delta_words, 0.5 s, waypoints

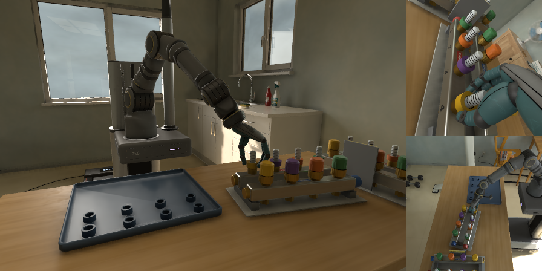R 138 212 633, 0 100 0, 95 0 -33, 28, tips 13 17 105, 20 58 106, 5 58 106. Base. Camera 307, 0 21 98, 100 0 0

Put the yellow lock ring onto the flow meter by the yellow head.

R left 8 up 87 away 8 cw 8 open 27t500486500i500515500m500516500 B500500500
